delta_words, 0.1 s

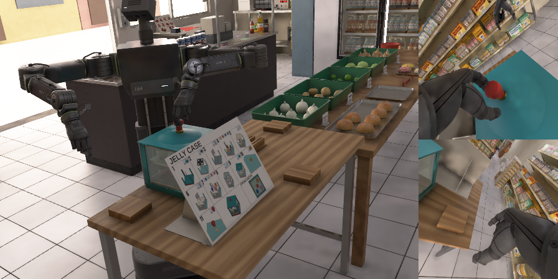R -472 535 1298, 0 100 0, 56 0 -83, 46, tips 12 -1 104, 13 79 106, 5 36 62, -8 33 55, -18 33 50. L -141 500 1470, 0 100 0, 43 0 90, 49, tips 12 -10 104, 18 -75 105, 5 -69 105, -8 -34 55, -18 -33 50. Base. Camera 763, -3 37 93, 100 8 0

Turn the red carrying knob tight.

R left 2 down 1 near 1 open 1t500500500i500500500m500500500r500500500l500500500 L left 39 down 1 away 13 tipaway 0 close 3t500500500i502508500m500500500r500500500l500500500 B500500500
